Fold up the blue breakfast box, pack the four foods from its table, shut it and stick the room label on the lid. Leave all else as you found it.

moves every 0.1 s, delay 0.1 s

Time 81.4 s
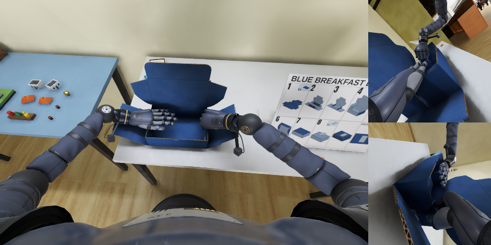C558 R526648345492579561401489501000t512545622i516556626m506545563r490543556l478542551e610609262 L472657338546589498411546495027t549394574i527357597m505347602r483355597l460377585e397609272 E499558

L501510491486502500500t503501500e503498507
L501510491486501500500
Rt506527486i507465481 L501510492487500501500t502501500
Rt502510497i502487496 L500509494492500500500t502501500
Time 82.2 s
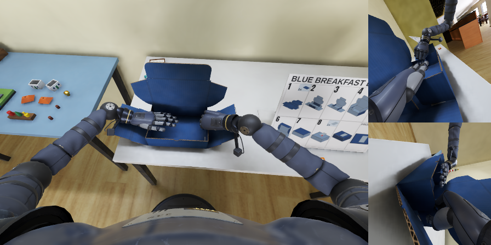C558 R526650344492580560401490501000t511542622i516559627m506545563r490543556l478542551e610609262 L473657335545588481411543488028t551395574i527357597m505347602r483355597l460377585e398608275 E499558

R504465493499501499500t501497500i500503499 Lt499499500
R506453491497504502500t502484502i499513498m500499505r500498504l500498504 Lt499499500
R511453490494507505500t503491502i500505498r500499504l500499503 L499510497
R517457491490512509500t502487501i499507499m500498505r500497504l501498505 Lt500501500
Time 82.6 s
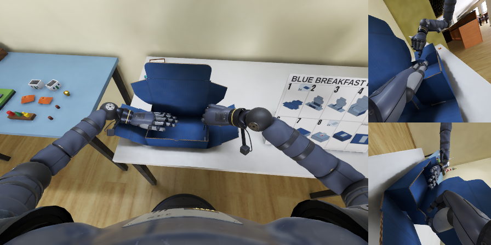C558 R530629339493583555402485510008t514532624i515566625m506544567r490541560l478540554e615604261 L472657334545588482411543489027t550394574i527357597m505347602r483355597l460377585e398608275 E499558

R522463493486517513500i500502500m500500506r500499505l501500503 Lt502501500
R524468495484519515500t501486501i500510501l500500503e514488485
R524471495484519515500t501494500i500503500r500501503l500500503
R524472495485519515500t501489500i500509500m500500502r500500502l500500502
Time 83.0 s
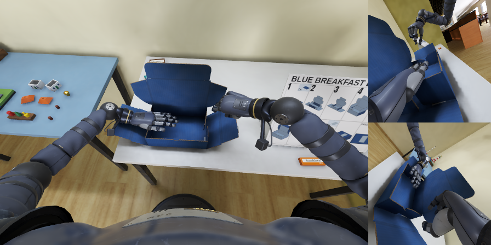C558 R539616335487591539412471538024t515520624i515574625m506544573r490540564l478540558e622598255 L472657334545588482411543489028t552395574i527357597m505347602r483355597l460377585e398608275 E499558

R523474496486518513500t501489500i500511500r500500502 Lt499500500
R513485498491511508500t500491500l501499501
R504496500m500500501
Ri500501500
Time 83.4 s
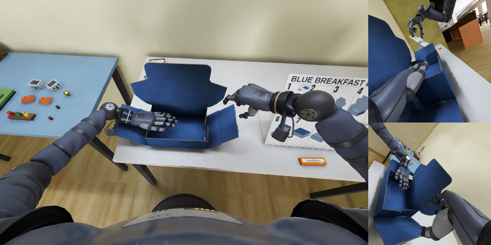C558 R545609333481593530425466556039t515510624i515584625m506543574r490540566l479539559e626593251 L472657334545588482411543489028t550395574i527357597m505347602r483355597l460377585e398608275 E499558

R499501502
hold
Rt500498501i500503501m500500504r500500501
Rt500491501i502510501m499505522r500498512l500499504
Rt500484500i504513500m498528543r499508537l500501526 Lt500500501
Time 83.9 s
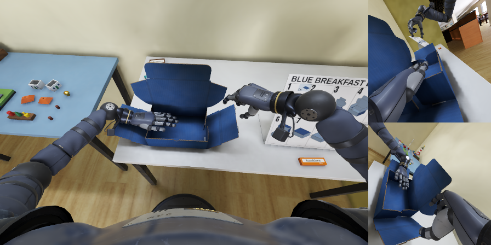C558 R545609333481593530424466556046t515506625i516589626m506543583r490539570l479538560e626593251 L472657334545588482411543489028t550395574i527357597m505347602r483355597l460377585e398608275 E499558

Rt500483498i505516498m497552542r495539553l497524546
Rt500488498m499550525r498564539l492559538 Lt500500501
Rm500534506r499548516l491562513 Lt501501500
Rm501516500r501524500l497538495 Lt499500500
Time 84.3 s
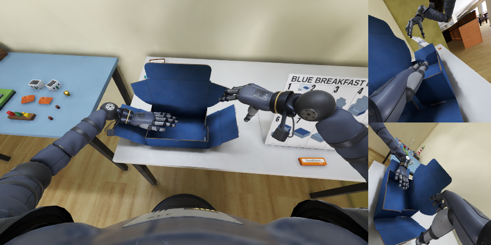C558 R545609333481593530424466556096t515488623i520605624m504599626r487595624l472591608e626593251 L472657334545588482411543489028t551395575i527357597m505347602r483355597l460377585e398608275 E499558

Ri501501500r500512498 Lt501501500
Rm500503500l501504498 Lt501500500
R501502501499500501500t500508501i500496501m500496500r500498499l500496502
R512507498500500503500t500509501i500495501m500490500r500492500l500496502
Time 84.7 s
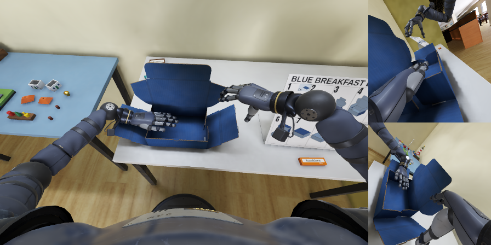C558 R546609333480593530425466556096t515490624i521603625m504605625r487604622l472602604e626593251 L472657334545588482411543489028t551395575i527357597m505347602r483355597l460377585e398608275 E499558

R524512495501500505500t500511501i500492500m500488500r500489500l500495503
R530514494501499506500t500513500i500494499m500488500r500489500l500493503e514476468
R530515495501499506500t500513500i500494499m500488500r500489500l500492503e508484470 Lt500500499
R529521496502499507500t500513500i500491499m500488500r500489500l500488502e498501469
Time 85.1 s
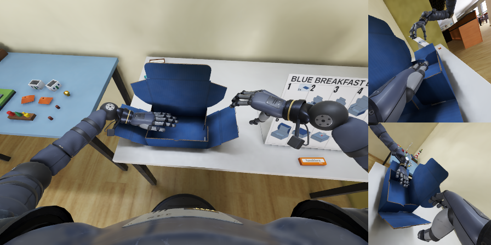C558 R559615330471590532428457554066t515508624i521591626m504587625r488588622l473589609e632584237 L472657334545588482411543489028t551395574i527357597m505347602r483355597l460377585e398608275 E499558

R527528497503499509500t500513500i500489500m500488500r500489500l500488500
R520539498506499511500t500504500i500489500m500489500r500489500
R510547499508499511500t500503500i500489500m500495500r500495500
R495542501508499509500t500502500i500495500m500497500r500496500l500498500
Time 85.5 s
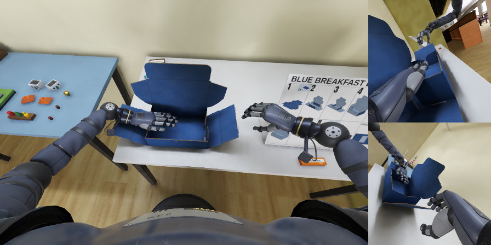C558 R565633329456580540436441549045t515516624i521577626m504575625r488577622l473578609e619601224 L472657334544588482410543489028t551395574i527357597m505347602r483355597l460377585e398608275 E499558

R482528502505499506500t500501500i500499500m500501500r500500499l500501500 Lt501500501
R473508503501497501500i500501500r500501500
R469490504499495497500t500497500i500503500m500504500r500504500l500504500 Lt500500501
R468482504498493496500
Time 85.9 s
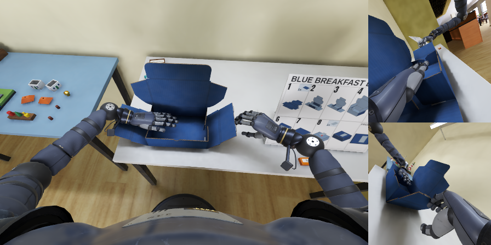C558 R555635330453579539435438544046t515516624i521577626m504577625r488578622l473580609e613608226 L472657334545588482410543489028t552395574i527357597m505347602r483355597l460377585e398608275 E499558

R467481504497491496500t500497500i500503500m500504500r500504500l500503500e516489530
R465485505498490496500t500497500i500504500m500503500r500503500l500503500e511493534 Lt500501500
R464491506499489497500t500497500i500505500m500503500r500503500l500503500 Lt501501500
R463497506498488497500t500496500i501507500m500504500r500504500l500504500 L500510498496500499500
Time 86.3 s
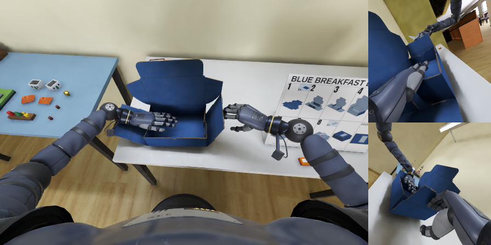C558 R538628331452583529424444534054t515512624i520581626m504581625r487582622l472585609e617606240 L472657334545587481411543488029t553396574i527357597m505347602r483355597l460377585e398608275 E499558

R463502507498488497500i501506500m500504500r500503500l500502500 L501510497
R465507507499488497500t500496500i501507500m500507500r500503500l500502500
R467513507499487495500i501508500m500506500r500503500l500502500
R469520506498486494500t500496500i501516500m500507500r500503500l500503500
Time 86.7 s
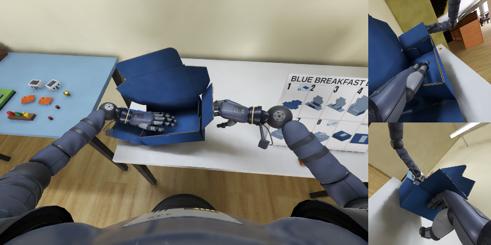C558 R526630334451585520417448522058t515508624i521579625m504584625r487586622l472588609e610610256 L471657335545587482411543488029t554396574i527357597m505347602r483355597l460377585e397608275 E499558

R473523508498485492500i501517499m500508500
R483520508498487487500i500507499m500503500 Lt500499500
R492519505498490483500t500504500i500499500m500496500r500496500l500496500 Lt501500500
R498515502498494479500i500494500m500495500 Lt502500500
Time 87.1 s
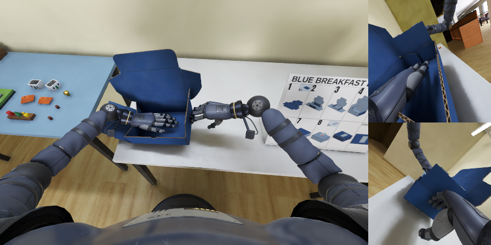C558 R519640335465593508407464506067t515507624i521591625m504586625r487587622l472588609e604611269 L472659333544588480410542487029t554396575i527357597m505347602r483355597l460377585e398608274 E499558

R501511500498499476500t500508500i500490500m500493500r500493500l500495500
R503510500499501475500t500504500i500489500m500495500l500494500
R504511500499501476500t500507500m500492500r500492500l500491500
R505511500499501479500t500510500i500488500m500488500r500488500l500487500 L500499500
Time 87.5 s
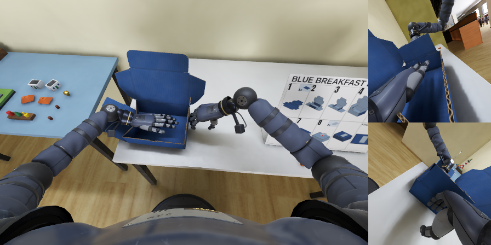C558 R522645335501600505400501506049t515514624i521578625m504577625r487579622l472580609e601607279 L472659333545587480411543487029t556396574i527357597m505347602r483355597l460377585e399608274 E499558

R506510500499501483500t500510500i500488500m500488500r500488500l500487500 L500496500
R506506500500501496500t500510500i500489500m500495500r500494500l500495500 L500494500
R505502499501500510500t500511500m500495500r500494500l500495500 L500494500
R507500499501499516500t500511500i500496500m500495500r500495500l500495500
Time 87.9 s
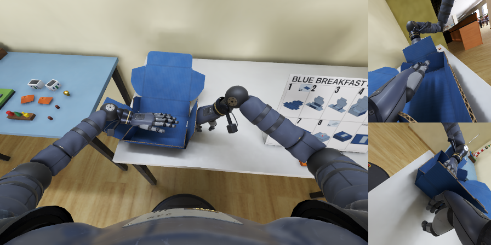C558 R525648335505600505400504507021t515529625i521564625m504565625r487566622l472567609e602606280 L472657333545587479411543487029t556396574i527357597m505347602r483355597l460377585e398608274 E499558

R507499499501499516500t500505500i500496500m500495500r500494500
R506499500501499516500t500505500i500496500m500495500r500494500l501495500
R505499500501499516500t500505500i500495500m500495500r500494500l501495500
R505499500501500514500t500505500i500495500m500495500r500494500l500495500
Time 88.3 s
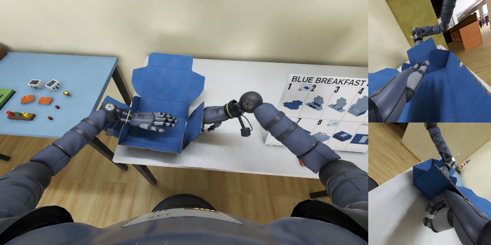C558 R526647335483598506402483505009t515535625i521560625m504559625r487559622l473561609e607607271 L472657333545587479411543487029t556396574i527357597m505347602r483355597l460377585e398608274 E499558

R504499500500500511500t500505500i500495500m500495500r500494500l500495500
R502500500500500506500t500505500i500495500m500495500r500494500l500495500
R500500500t500505500i500495500m500495500l500495500
Rt500502499i500497500m500499500
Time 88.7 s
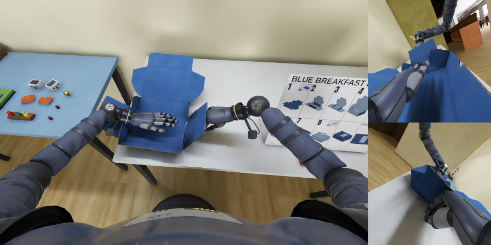C558 R527647335473596507404472505000t515541625i521554626m504553625r487552622l472555609e607608268 L472657333545587479411543487029t556396574i527357597m505347602r483355597l460377585e398608274 E499558

Rt501512496i499494498m500497499
R500500500500499500500t503526488i499487494m501493496r500499500
Rt506538478i498480489m501490494
Rt506538476i498478488m501490494
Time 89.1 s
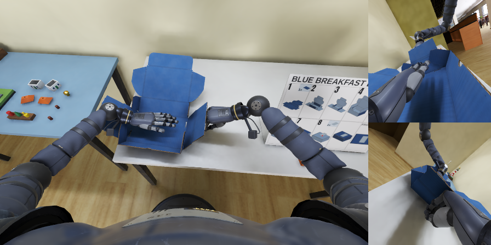C558 R527647335473596507404472504000t514548622i522553625m504551624r487551622l472553609e607608268 L472657333545587479411543487029t556396574i527357597m505347602r483355597l460377585e398608274 E499558

Ri497478489
Rt507532479
R500499499
Ri498477488
hold
